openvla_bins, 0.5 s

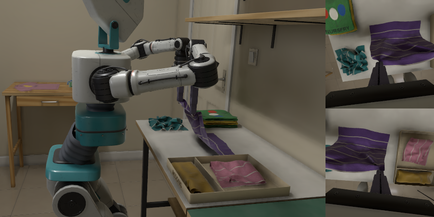R 125 9 1365, -4 97 24, 16 24 -96, 1. L 83 -47 1594, -3 97 24, 22 24 -95, 2. Base. Camera 513, 5 -97 -23

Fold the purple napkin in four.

106 78 99 129 114 125 0 99 78 99 128 128 129 0 128 128 128
